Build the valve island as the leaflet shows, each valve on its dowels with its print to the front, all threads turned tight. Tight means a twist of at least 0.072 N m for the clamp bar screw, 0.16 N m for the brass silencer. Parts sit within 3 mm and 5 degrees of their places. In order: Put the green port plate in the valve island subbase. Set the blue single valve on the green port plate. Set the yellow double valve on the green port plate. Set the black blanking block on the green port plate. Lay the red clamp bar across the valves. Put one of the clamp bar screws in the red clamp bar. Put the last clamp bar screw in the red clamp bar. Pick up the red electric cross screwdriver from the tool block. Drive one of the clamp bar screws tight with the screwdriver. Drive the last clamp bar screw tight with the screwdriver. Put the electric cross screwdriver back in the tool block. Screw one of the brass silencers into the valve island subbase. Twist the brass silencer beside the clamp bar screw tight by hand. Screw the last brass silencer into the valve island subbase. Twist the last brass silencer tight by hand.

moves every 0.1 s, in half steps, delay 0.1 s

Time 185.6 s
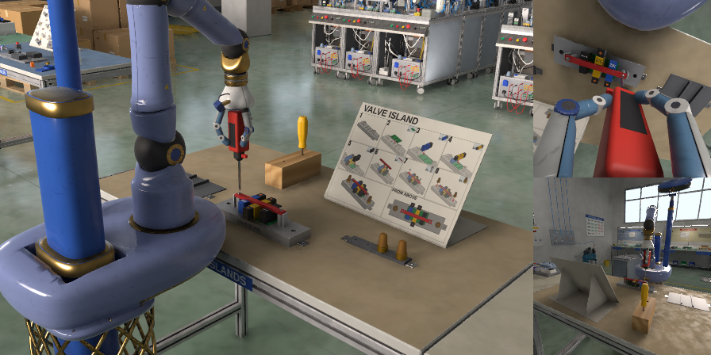C521 R481623642502600502446499584039t500477645i526513646m474515646e438524579

R510460487500506500500
R529452467503514500500
R549464442503520500500
R563488422501526499500t500521490i468484481
R567510415500530500500
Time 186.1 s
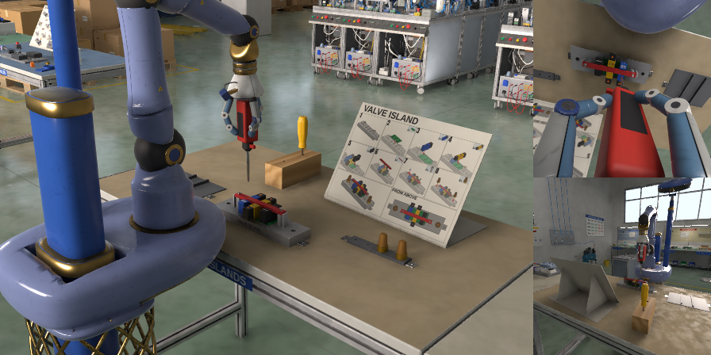C521 R491614630503600504459498591039t500477644i526513646m474515646e434525574

R561520420500526500500
R550520434499520499500
R534514454499516499500
R520508474497510500500
R508502489
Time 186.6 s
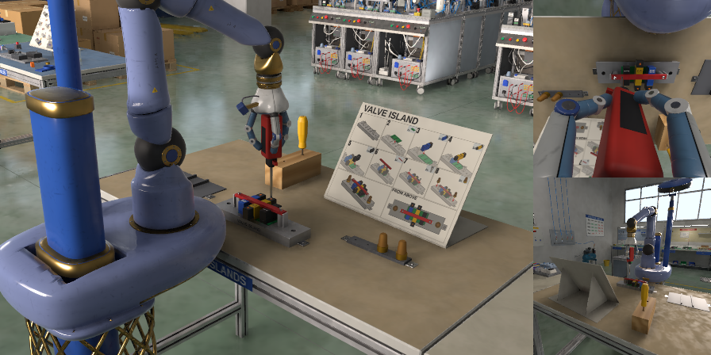C521 R503619615503600503476498597039t500476645i526513646m474514646e436524575

hold
hold
hold
hold
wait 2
R509498506i467485481m533481480
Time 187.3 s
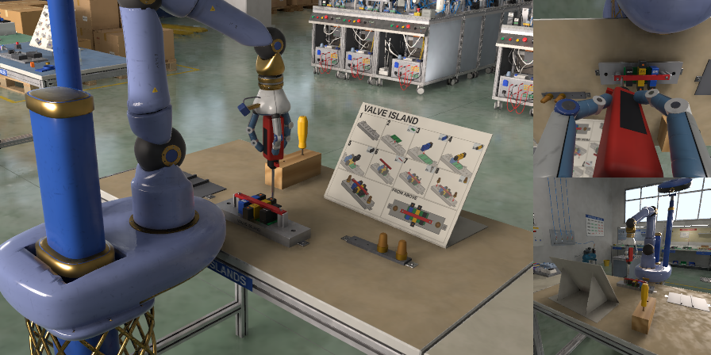C521 R503619615503600502476498597039t500476645i526513646m474514646e436524575

R516498510
R513498507
hold
hold
hold
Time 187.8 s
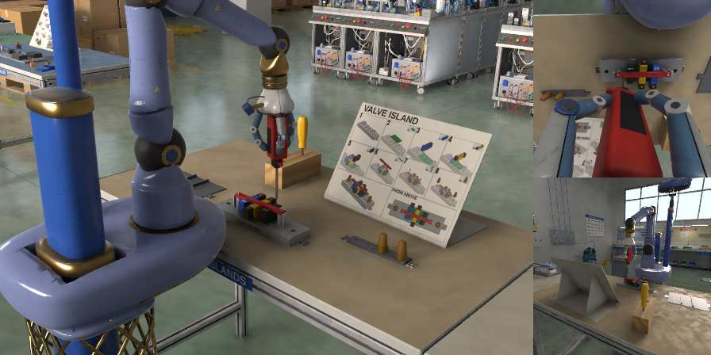C521 R505619616503600502476498597039t500476645i525513646m473514646e438524576

hold
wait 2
R508504491503500500500
R515510487504498499500
R514514489504498499500
R507514493
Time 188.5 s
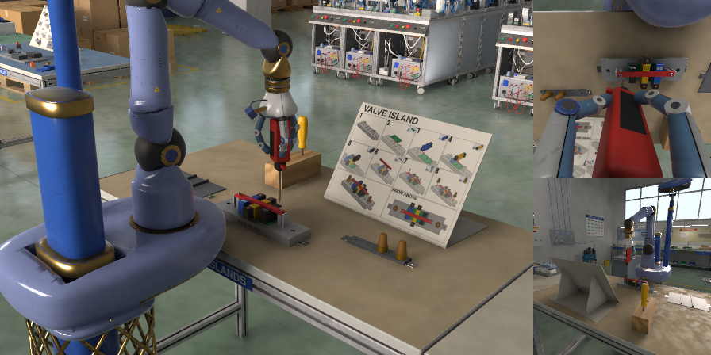C521 R508621614504600505476496597039t500476645i525513646m473514646e439524577

R501508496
R501500499
hold
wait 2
R500500500
R500502500
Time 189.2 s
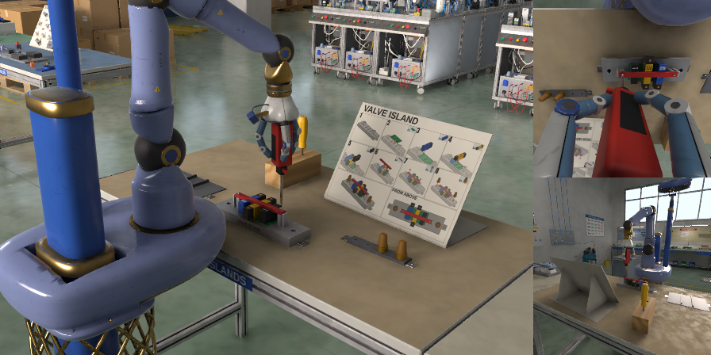C521 R508623614504600505476496597039t500476645i525513646m473514646e440524577

R500504500
R500504500m534482479
R499504499
R499504499
R500502500
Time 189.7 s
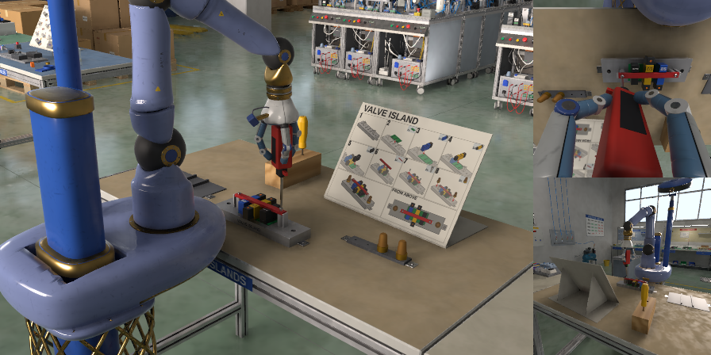C521 R508624614504600505476496597039t500476645i525513646m473514646e441524578

R500498500
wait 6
R500500500
R500502500
R500506500
hold
hold
hold
R500506500
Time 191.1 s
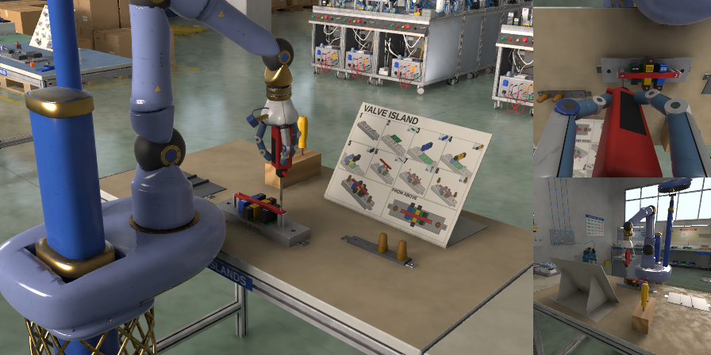C521 R508625614504600505476496597038t500476645i525513645m473514646e441524578

hold
hold
hold
Rt500521490m535483479
R500506500
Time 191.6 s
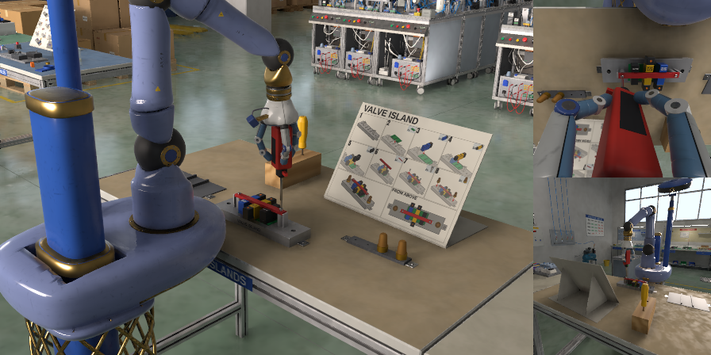C521 R508625614504600505476496597038t500476645i525513645m473514646e441524578

hold
hold
hold
R500506500
hold
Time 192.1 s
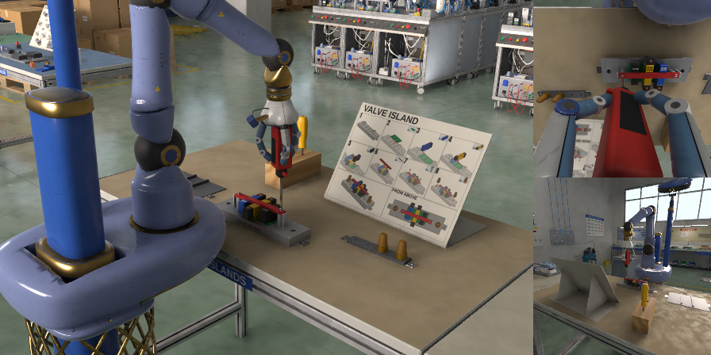C521 R508625614504600505476496597039t500476645i525513645m474514646e441524578

hold
hold
R500506500
hold
hold
